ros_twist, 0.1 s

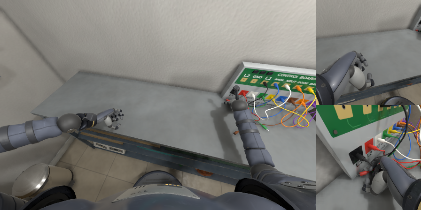R 595 -528 12, 63 7 -78, 12 -99 0, 14, tips 17 27 107, 17 68 108, 6 44 75, -10 40 66, -22 39 60. L 412 183 90, -10 -56 -82, -98 18 0, 13, tips 17 -27 107, 17 -67 107, 7 -44 74, -10 -40 66, -22 -39 60. Base. Head -2 52. Camera 126 -3 597, 62 -2 -79, -3 -100 0

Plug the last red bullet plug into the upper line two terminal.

right_twist: {linear: {x: 0.009, y: -0.010, z: 0.004}, angular: {x: 0.00, y: 0.00, z: 0.00}}
right_gripper: {position: 0.013}
right_thumb: {thumb_x: 0.000, thumb_y: 0.000, thumb_z: 0.000}
right_index: {index_x: 0.000, index_y: 0.000, index_z: 0.000}
right_middle: {middle_x: 0.000, middle_y: 0.000, middle_z: 0.000}
right_ring: {ring_x: 0.000, ring_y: 0.000, ring_z: 0.000}
right_little: {little_x: 0.000, little_y: 0.000, little_z: 0.000}
left_twist: {linear: {x: 0.000, y: 0.000, z: 0.000}, angular: {x: 0.00, y: 0.00, z: 0.00}}
left_gripper: {position: 0.013}
left_thumb: {thumb_x: 0.000, thumb_y: 0.000, thumb_z: 0.000}
left_index: {index_x: 0.000, index_y: 0.000, index_z: 0.000}
left_middle: {middle_x: 0.000, middle_y: 0.000, middle_z: 0.000}
left_ring: {ring_x: 0.000, ring_y: 0.000, ring_z: 0.000}
left_little: {little_x: 0.000, little_y: 0.000, little_z: 0.000}
cmd_vel: {linear: {x: 0.000, y: 0.000}, angular: {z: 0.00}}
head: {pan: 0.00, tilt: 0.00}
